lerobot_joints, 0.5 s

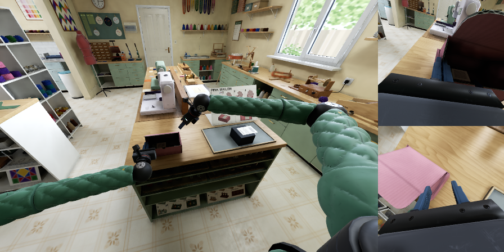R joints 82 53 -86 118 72 -59 25, 756 -140 171, 39 39 -84, 69 -72 -1, 50. L joints 59 44 -90 126 -25 -80 94, 726 90 90, 99 -5 -13, -5 -100 2, 2. Torso joints 686. Base. Head -14 36. Camera 147 -23 620, 78 -20 -60, -24 -97 0
{"right_j1.pos": 82.5, "right_j2.pos": 53.5, "right_j3.pos": -86.1, "right_j4.pos": 118.4, "right_j5.pos": 71.9, "right_j6.pos": -58.9, "right_j7.pos": 24.9, "right_grip.pos": 45, "left_j1.pos": 58.7, "left_j2.pos": 44.0, "left_j3.pos": -90.5, "left_j4.pos": 126.1, "left_j5.pos": -24.8, "left_j6.pos": -79.9, "left_j7.pos": 94.1, "left_grip.pos": 2, "t1.pos": 686.1, "forward.pos": 0.0, "left.pos": 0.0, "turn_left.pos": 0.0, "pan.pos": -14.0, "tilt.pos": 36.1}

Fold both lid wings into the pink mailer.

{"right_j1.pos": 84.5, "right_j2.pos": 39.3, "right_j3.pos": -85.7, "right_j4.pos": 96.5, "right_j5.pos": 104.8, "right_j6.pos": -78.8, "right_j7.pos": -7.6, "right_grip.pos": 72, "left_j1.pos": 58.7, "left_j2.pos": 44.0, "left_j3.pos": -90.4, "left_j4.pos": 126.2, "left_j5.pos": -24.6, "left_j6.pos": -79.8, "left_j7.pos": 94.2, "left_grip.pos": 0, "t1.pos": 686.0, "forward.pos": 0.0, "left.pos": 0.0, "turn_left.pos": 0.0, "pan.pos": -14.1, "tilt.pos": 35.9}
